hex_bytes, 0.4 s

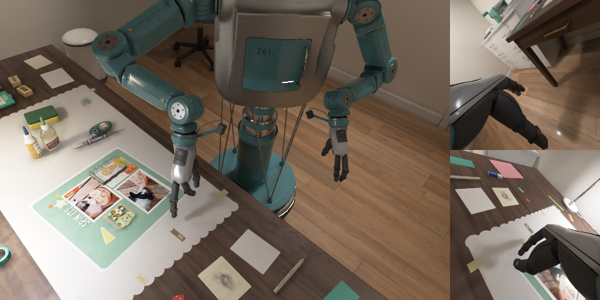R -58 699 574, 20 97 15, -36 21 -91, 48, tips 19 35 124, 21 60 126, 4 136 117. L 393 803 771, 0 100 0, -19 0 98, 96, tips 15 12 123, 21 -106 124, 4 -106 125. Camera 1498, 3 69 72, 100 -4 0

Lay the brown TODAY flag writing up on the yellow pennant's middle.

7FF80080080080080062F81D76981A7F678F7E280085C7C1801800800800800800000800800800800800800800800800
